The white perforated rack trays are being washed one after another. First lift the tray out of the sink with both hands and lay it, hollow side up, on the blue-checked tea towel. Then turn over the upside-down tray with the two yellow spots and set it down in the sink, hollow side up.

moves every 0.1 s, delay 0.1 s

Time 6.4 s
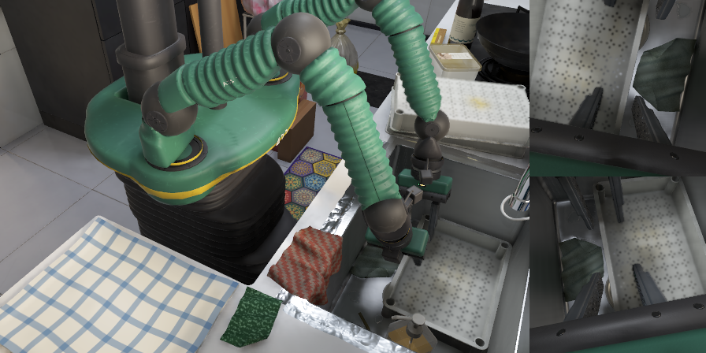C540 R579698415538585536585483451045e515577422 L593706439501595469415517550045e557579494

R498516500 L500498501
R499507500
hold
hold
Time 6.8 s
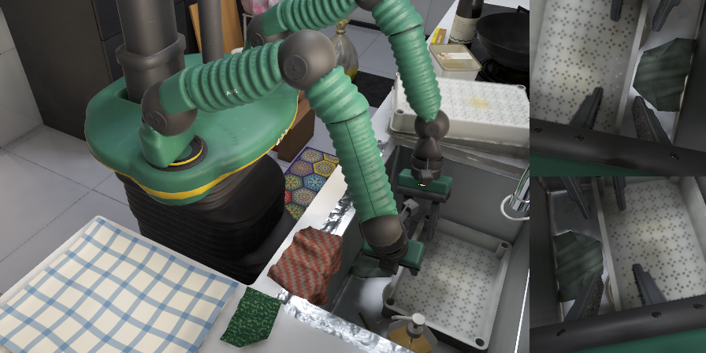C540 R579705415538585536585483450045e518582420 L593705439501595469415517550045e557579494

R499499500
hold
L499498501
L499497501
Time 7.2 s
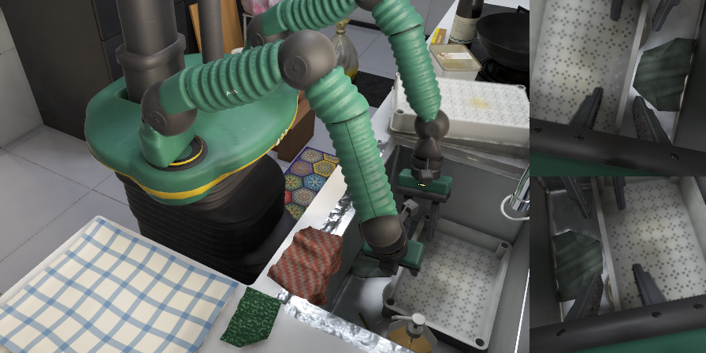C540 R579705415538585536585483450045e518582420 L593705439501595469415517550045e557579494

hold
hold
hold
R499502501500500500490 L499503500500500500490
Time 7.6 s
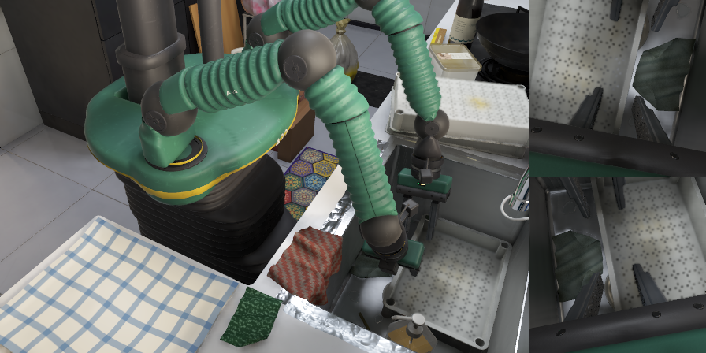C540 R579705415538585536585483450045e518582420 L593705439501595469415517550045e557578495

R499507501e505508501 L499508500
R500514500 L499515500
R500520500 L500520500
R500523500 L500523500
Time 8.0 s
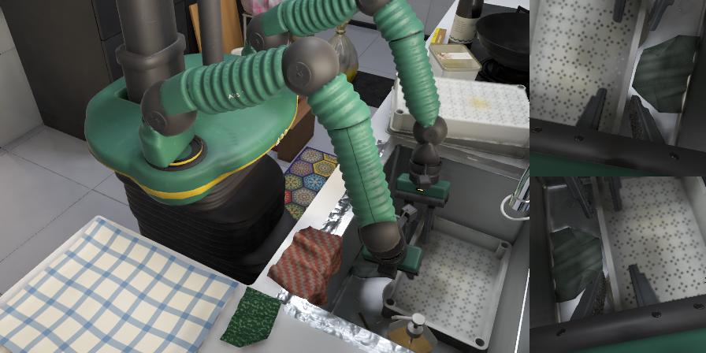C540 R579710415538585536585483450035e519585419 L593710439501595469415517550035e558581494

R499522500 L500523500
R499517500 L500517500
R499510500 L500510500
R499504501 L499504501
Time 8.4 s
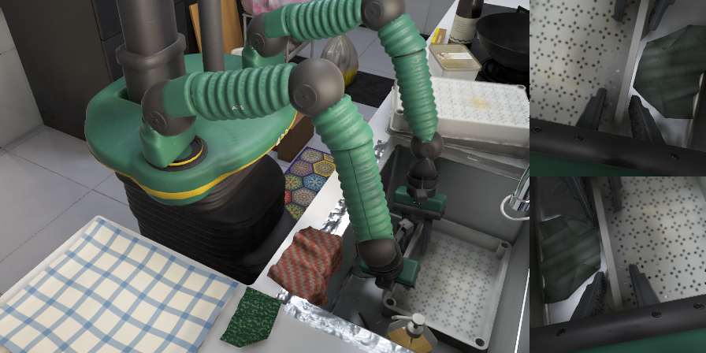C540 R579719415538585536585483450035e522592417 L593719439501595469415517550035e562589492

hold
hold
R499498501500500500465 L499499500500500500465
hold
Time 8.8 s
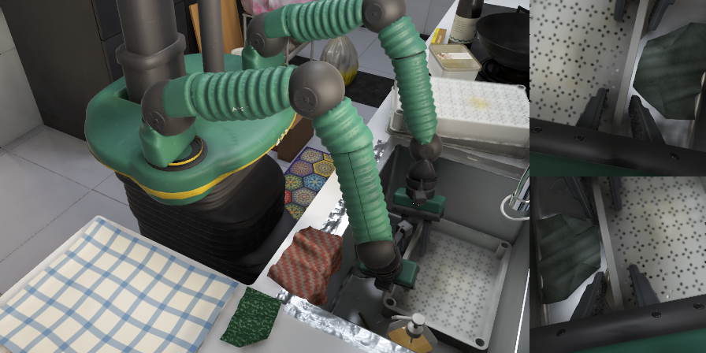C540 R579719415538585536585483450033e522593416 L593720439501595469415517550035e563590492

L500498501
R500498500 L500498501
hold
hold
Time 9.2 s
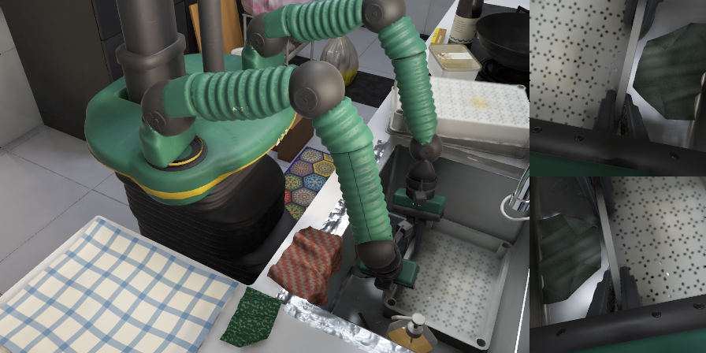C540 R579719415538585536585483451010e522593416 L593720439501595469415517549011e563590492

hold
hold
hold
R499491500 L499490501500500500500
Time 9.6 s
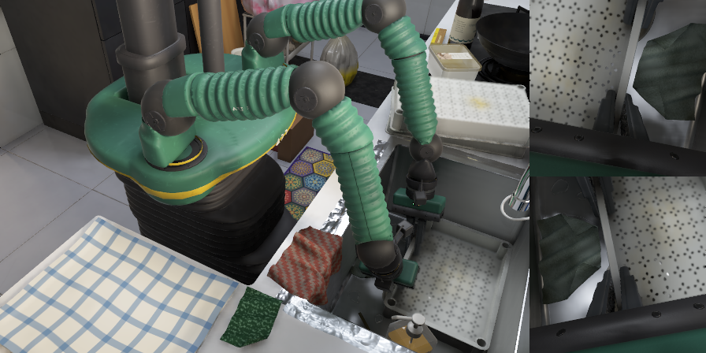C540 R579719415538585536585483451010e522593416 L593720439501595469415517549011e563590492

R498481501501500501500 L498480502501500501500
R496466502502500503500 L496466503502500503500
R494454502502500505500 L495454503502500505500
R493447503503500505500 L493446504503500505500
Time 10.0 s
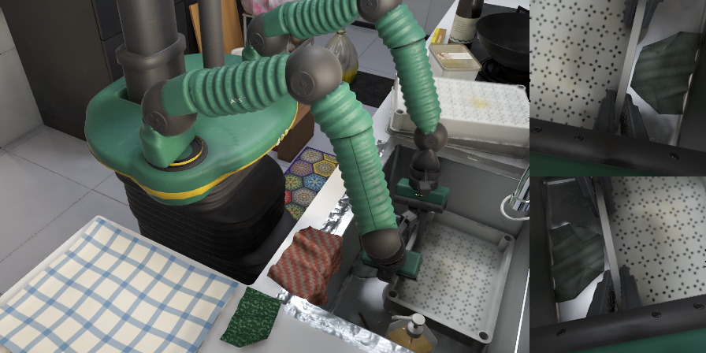C540 R578710416535586538586487450010e520588418 L592710439498596471414513550011e559584492

R490446503503500505500e487470518 L490445504503500505500
R483448503503500505500 L482448504502500505500
R476451504502499504500 L475451505502500504500
R470453504 L469453505501500503500
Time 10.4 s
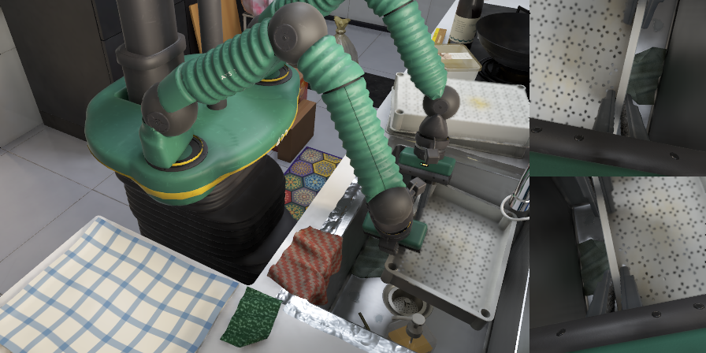C540 R573688417529587541587495450010e514574426 L586689441492596475413506549011e550570495

R467454503 L467454504
R471452501500501499500 L472452501499501500500
R476450499498502497500 L479450498498503497500
R481450497497505496500 L485450495497505495500
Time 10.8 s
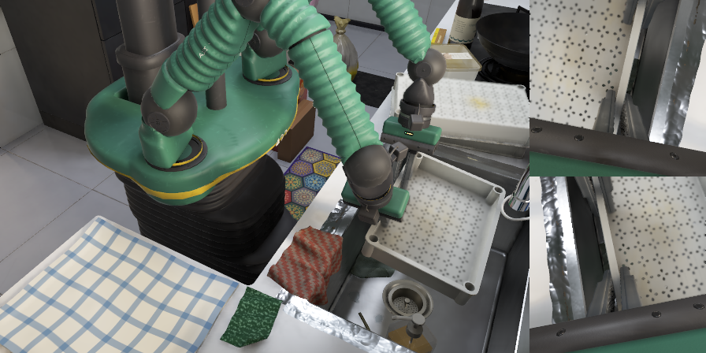C540 R561668418530587540586494450010e500559430 L574669442492596475414506550011e536557501

R482453497497507495500 L489453493496508495500
R481462498497511495500 L490461492496511496500
R478472500498514496500 L489471491497515497500
R477479500499516498500 L489480490497516498500
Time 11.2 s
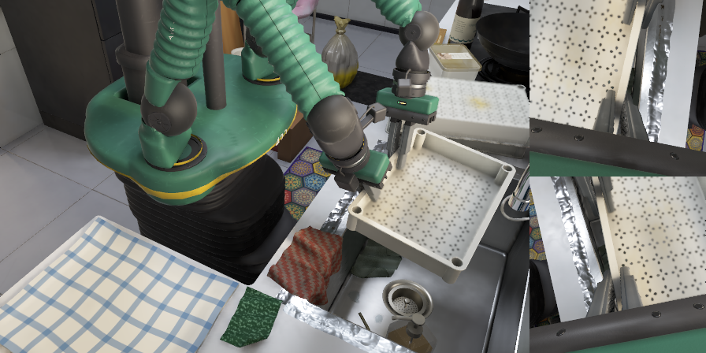C540 R553651417541586531578485439010e479547436 L569651439495596471422514561011e526550508

R478484501499516499500 L490485490498516498500
R484489502499512499500 L492490493498513499500
R489492502500508499500 L495494495499508499500
R495495501 L498497498499504499500
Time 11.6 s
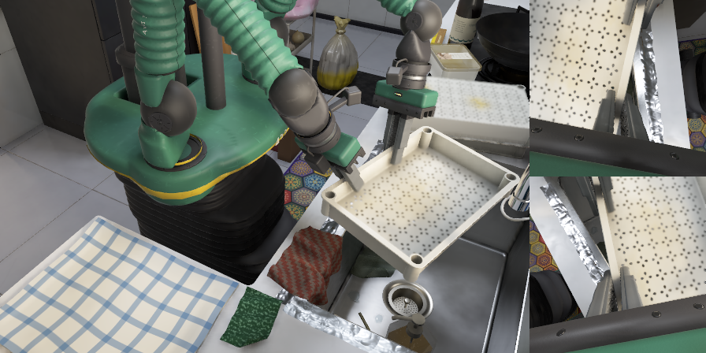C540 R545646417548585520563482425010e460543441 L566646435491595471436517575011e525549509

hold
hold
hold
L499498501
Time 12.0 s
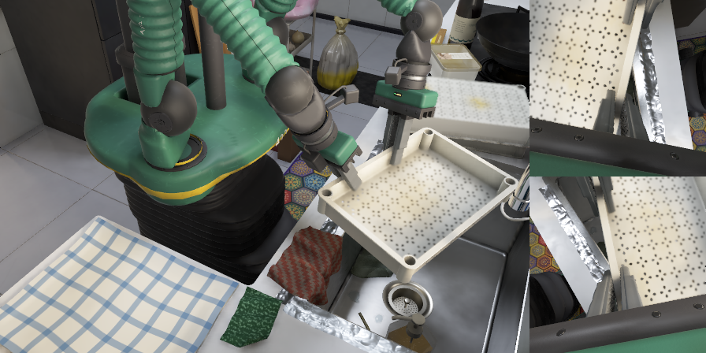C540 R544645417548585520562483423010e458543441 L565646434490595471438517576011e525549509

B499500495
B497500485
B495501475
B493501465
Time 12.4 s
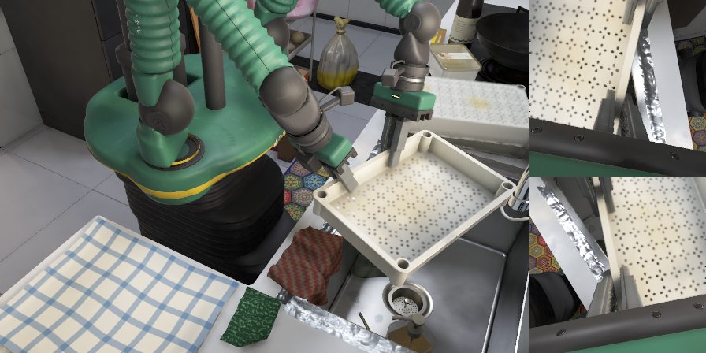C540 R541645415549585518560483422010e456543441 L563646432490595471440517578011e525549508

B491501455
R499498501 B489502447
B488503440
B486503434
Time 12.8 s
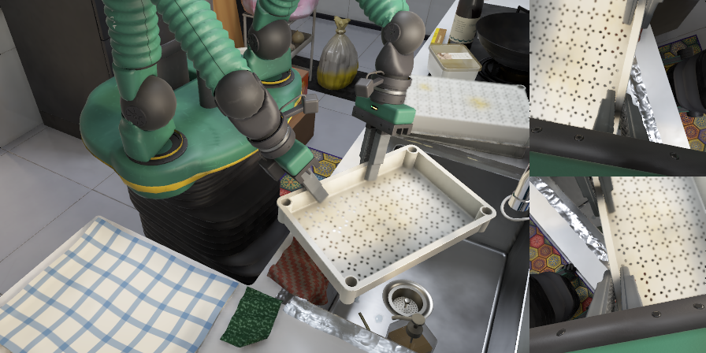C540 R525645408551585511548483414010e446543446 L549646421486595473452517586011e523549503

R500498502499500499500 B485503428
B485503424
B485503423
R500498501 B484503422
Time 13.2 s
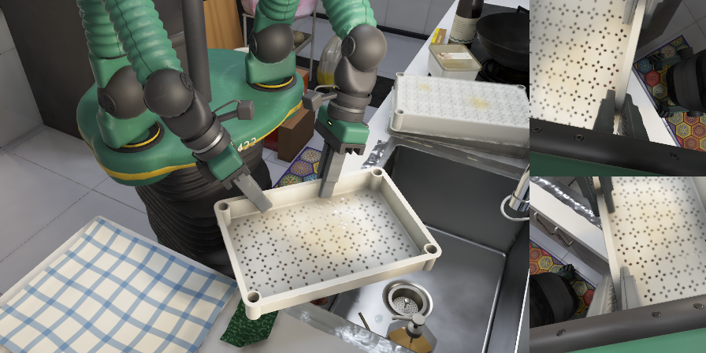C540 R499645401553585499527482405010e431543456 L525646409480595477473517595011e518549494

B484503422
B485503425
B486503429
B487503433
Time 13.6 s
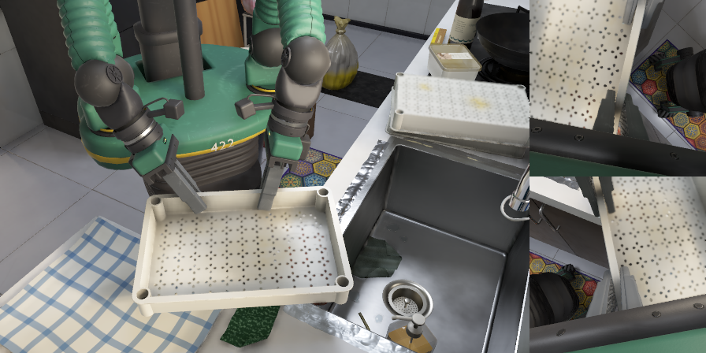C540 R471645401551585487504482402010e417543470 L498646402475595482496517598011e511549487

B488502439
B489502447
B491501456
B493501465
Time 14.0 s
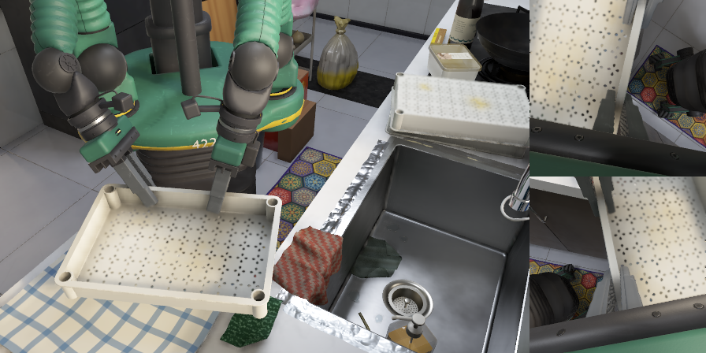C540 R450645405548585478487482403010e409543483 L477646401472595487513517598011e505549482

B495501475
B497501485
hold
hold
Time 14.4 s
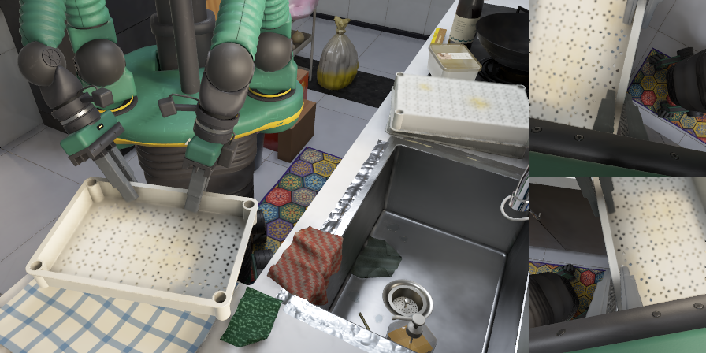C540 R442645407546585475480482404010e406543489 L469646402472595489520517596011e501549480

R499501497499502500500 L499501495500502500500 B500500500
R496505493499505500500 L496505488499505500500
R493510486498509501500 L491510477498509501500
R491514479498512501500 L488515468497512501500
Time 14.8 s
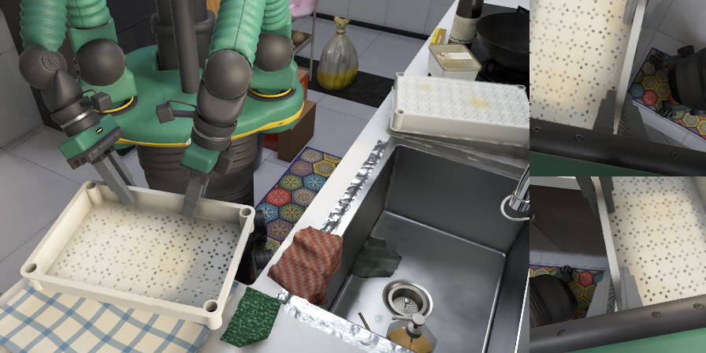C540 R442647405545585472475482405010e407543488 L468648398471595490525517595011e501551477

R491518475498514501500 L486518463497514501500
R491519475497514501500 L486520462497514501500
R492517480498511501500 L488519471497511501500
R495515487499507501500 L492516481498507501500
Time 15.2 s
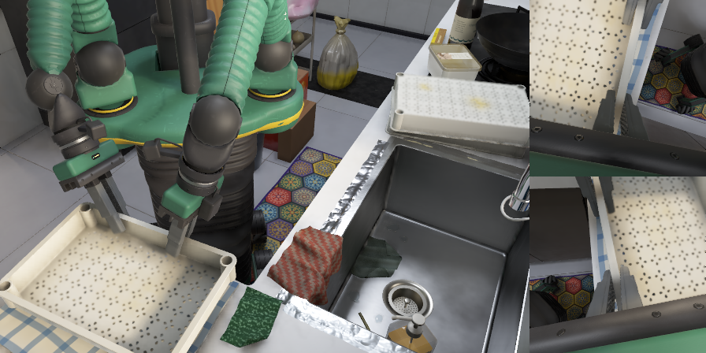C540 R438656395537585461457479412010e412544480 L462656383468595495543520588011e500562460

R498513495500504500500 L496513491499504500500
R499511500 L499512498
R500507501500500500500 L500508501500500499500
R501504502 L501505502
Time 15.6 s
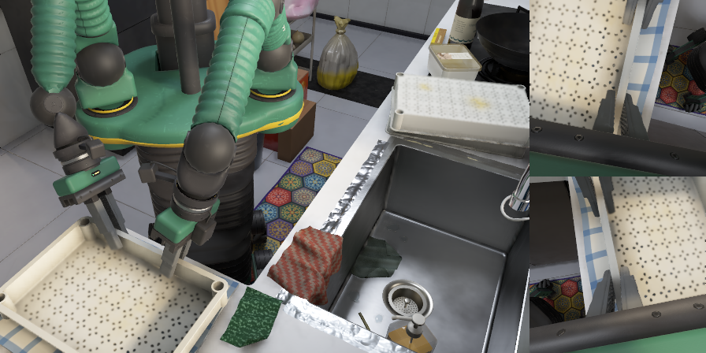C540 R437662392535585460453479414010e415546473 L461662379467594496547520586011e499570453

hold
R501500501501500500500
hold
hold
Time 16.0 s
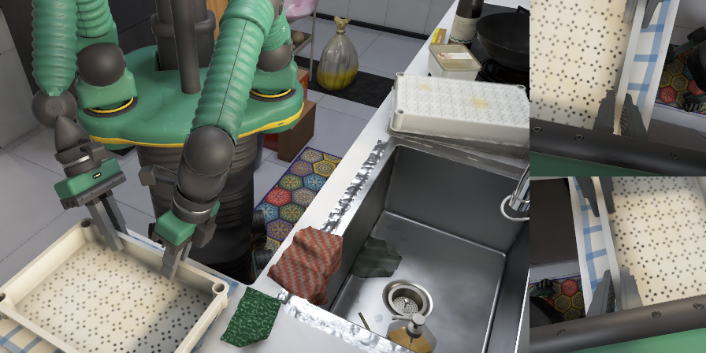C540 R437663392535585460453479414010e415546472 L461663379468595496547520586011e499570453

R500499501501500500524 L500499501500500500525
hold
R501499501500500500500
R501499501
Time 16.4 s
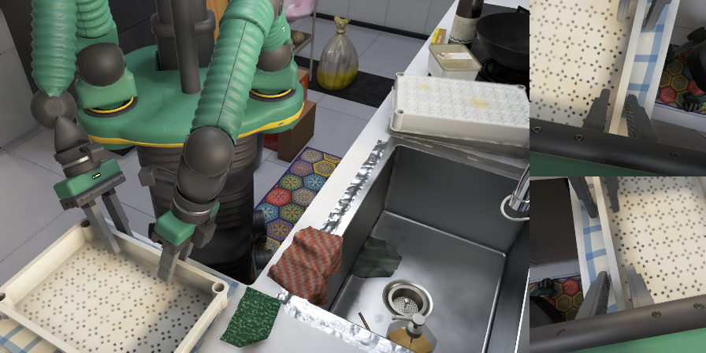C540 R437663392535585461453480414034e415546471 L461664379468595496547519586033e498570453

R500497501 L501497501
R500491501 L501491501
R501481501 L501481501
R501466501 L500466502
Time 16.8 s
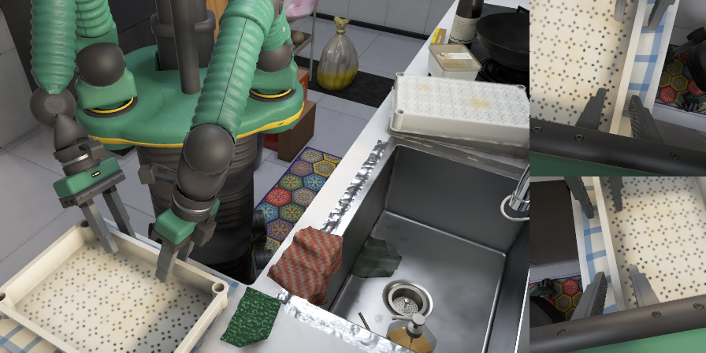C540 R437661392535585461453480414034e415546472 L461661379468595496547519586036e498570453

R501454502 L500454502
R500448501 L500448501
R500450501 L500450501
R500461500 L501462500
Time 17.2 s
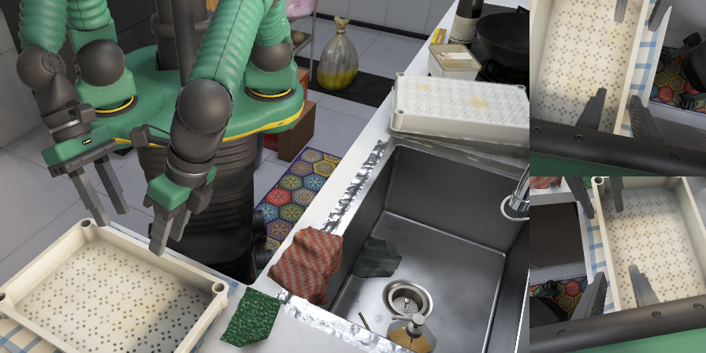C540 R437642392535585460453479414034e409543485 L461643379468595496547520586036e498566457

R500475501 L501475500
R501487501 L501487500
hold
hold
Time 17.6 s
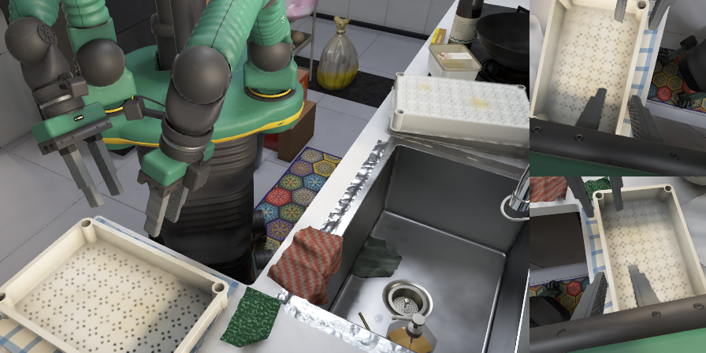C540 R437633392535585461453480414034e406543490 L461633379468595496547519586036e498565458

hold
hold
hold
R501498502 L501499502
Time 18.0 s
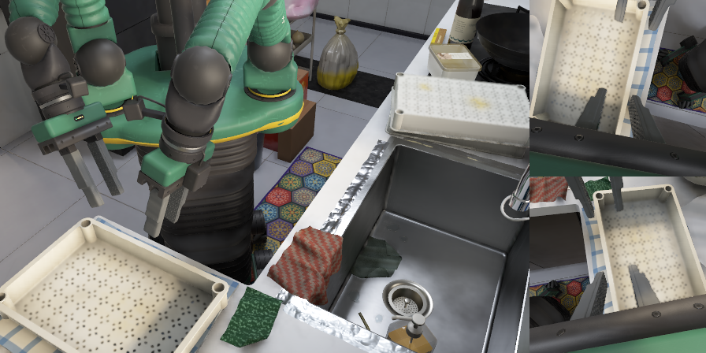C540 R437633392535585461453480414034e406543490 L461634379468595496547519586036e498565458

R501497502
hold
R501498501
hold
